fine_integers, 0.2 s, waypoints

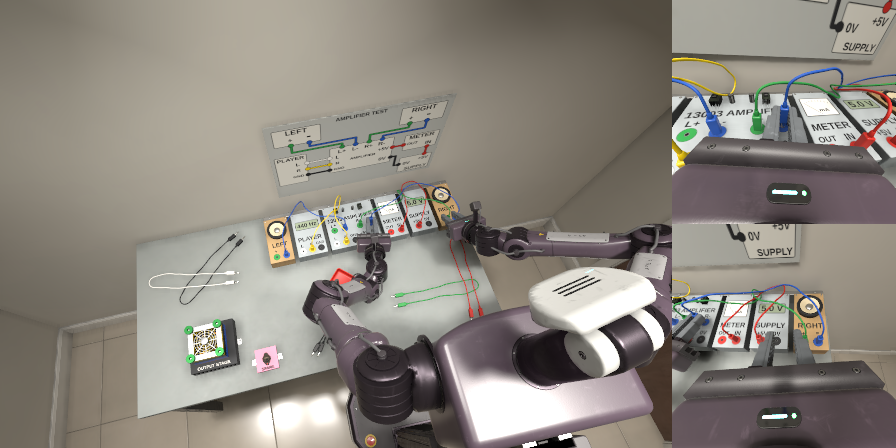R 546 -167 962, 76 11 -64, 15 -99 0, 27. L 621 72 874, 96 -16 -22, -16 -99 0, 11. Base. Camera 42 317 2067, 44 -9 -89, -19 -98 0
54608,-16686,96233,-27781,-2034,-13092,2653,62053,7245,87402,23705,-1926,18937,1076,0,0,0

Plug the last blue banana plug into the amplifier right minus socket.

54615,-16663,96232,-27785,-2037,-13091,2653,62049,7284,86319,23764,-1935,18882,0,3,4,1
